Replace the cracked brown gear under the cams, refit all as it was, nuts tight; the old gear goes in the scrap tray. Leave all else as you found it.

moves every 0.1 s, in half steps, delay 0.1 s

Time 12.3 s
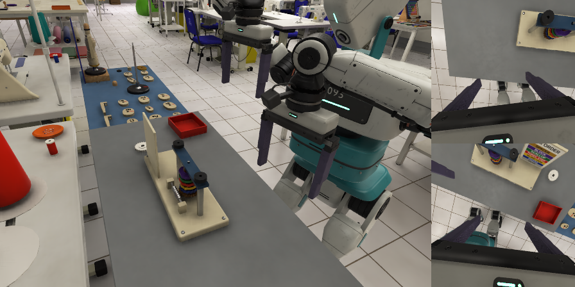C532 R520571436500600501434499575128e507520508 L542595366500600501434499575128e607546333

hold
R500496500 L500496500
R500484500e500484500 L500484500e500484500
R500468500e500466500 L500466500e500466500
R500454500e500456500 L500454500e500456500
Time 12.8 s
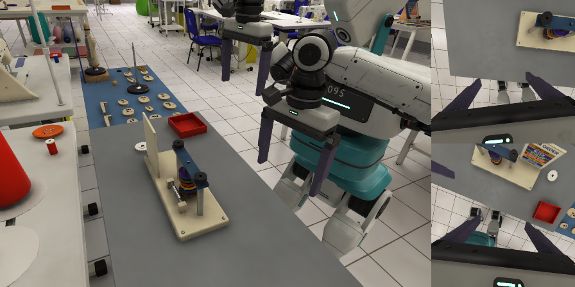C532 R520568436500600501434499575128e507519508 L542592366500600501434500575128e607544333

R500446500e501454498 L500448500e499452502
R500450500e501456498 L500450500e499454502
R500458500e500458500 L500458500e500458500
R500460500e500458500 L500460500e500460500
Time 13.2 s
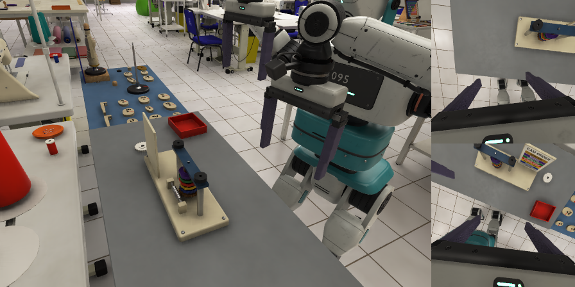C532 R520556436500600501434499575128e508507508 L542580366500600501434499575128e607532333

R500460500e500458500 L500460500e500460500
R500458500e500458500 L500458500e500458500
R500464500e499460502 L500464500e501460498
R500476500e496466503 L500476500e501468498
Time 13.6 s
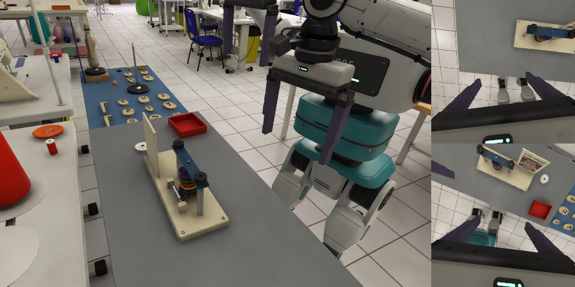C532 R520547436500600501434499575128e508497508 L542571366500600501434499575128e607523333

hold
hold
hold
hold
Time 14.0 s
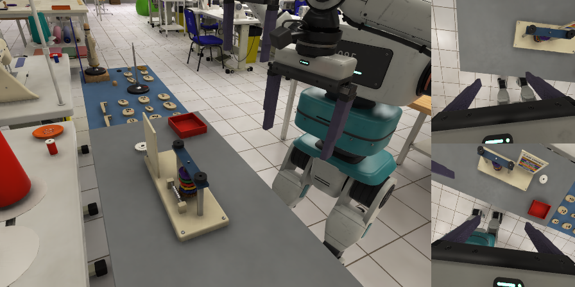C532 R520546436500600501434499575128e507496508 L542570366500600501434500575128e607521333

hold
B501500498
B508500487
B519499469
